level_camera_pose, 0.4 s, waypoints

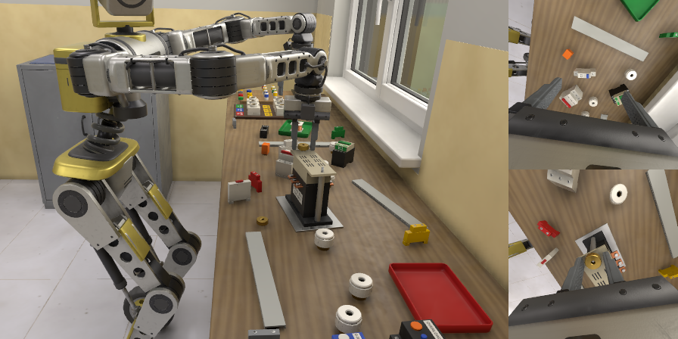R 136 342 980, 0 100 0, 100 0 -5, 36. L 153 278 1321, 0 100 0, 98 0 22, 110. Base. Camera 502, 1 39 92, 100 -3 0
R534586495500600500600500495036 L538569580500600500598500522110 B500500500

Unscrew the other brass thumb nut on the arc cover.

R534585495500600500600500493000
